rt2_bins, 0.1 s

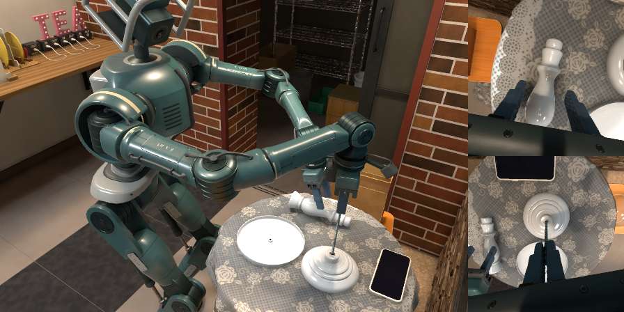R 597 -167 977, 1 0 -100, -1 -100 0, 5. L 557 40 830, 31 -8 -95, -25 -97 0, 58. Base. Camera 543 -892 1562, -23 81 -54, 96 27 -1

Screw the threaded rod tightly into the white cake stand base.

0 128 128 128 128 129 85 255 128 128 128 128 128 128 121 128 128 128
